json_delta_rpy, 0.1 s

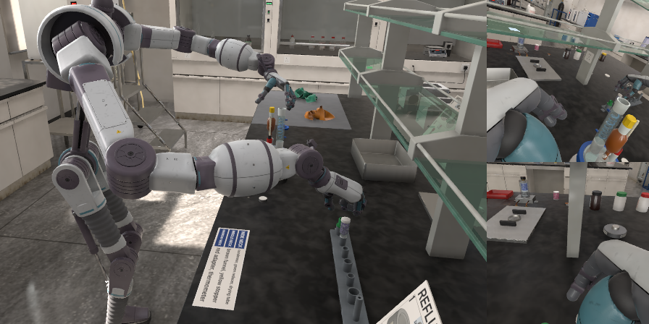R 803 -463 925, 21 43 -88, 89 -45 -1, 33, tips 22 21 153, 22 95 155, 9 54 93. L 701 209 1085, -40 -65 -65, -85 53 -1, 119, tips 21 14 152, 30 -130 154, 6 -130 154. Base. Camera 364 -1474 1512, 11 92 -39, 99 -11 3

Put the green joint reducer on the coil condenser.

{"right": {"position": {"x": -0.3, "y": -0.7, "z": -0.4}}}
